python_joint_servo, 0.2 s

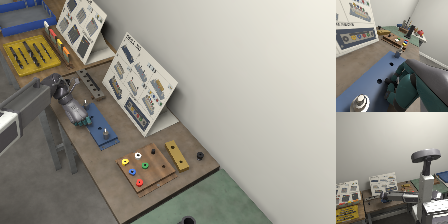R joints -54 73 198 -37 -89 142, 525 434 14, 27 7 -96, 24 -97 0, 0, tips 18 37 104, 19 58 104, 7 33 74, -8 29 67, -17 31 59. Torso joints 704. Base. Camera 361 -523 1093, 36 59 -72, 89 -44 9
arm.servo_j([-0.941, 1.268, 0.198, -0.649, -1.546, 2.476])
arm.gripper.move(0.000)
arm.move_thumb(0.018, 0.037, 0.104)
arm.move_index(0.019, 0.058, 0.104)
arm.move_middle(0.007, 0.033, 0.074)
arm.move_ring(-0.008, 0.029, 0.067)
arm.move_little(-0.017, 0.031, 0.059)
torso.move(0.704)
base.move(0.000, 0.000, 0.000)

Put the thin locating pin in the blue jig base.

arm.servo_j([-0.942, 1.268, 0.199, -0.626, -1.583, 2.510])
arm.move_thumb(0.018, 0.038, 0.102)
arm.move_index(0.020, 0.054, 0.102)
arm.move_ring(-0.008, 0.029, 0.065)
arm.move_little(-0.016, 0.031, 0.060)
